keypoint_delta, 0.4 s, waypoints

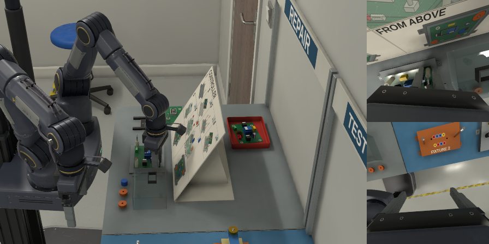R -270 937 1019, 0 100 0, -7 0 -100, 110. L -88 1121 1440, 0 100 0, -30 -1 -95, 21. Base. Camera 2002, 0 55 83, 100 0 0

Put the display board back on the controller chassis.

R500500500 L499483501500500494503500503 B500500500
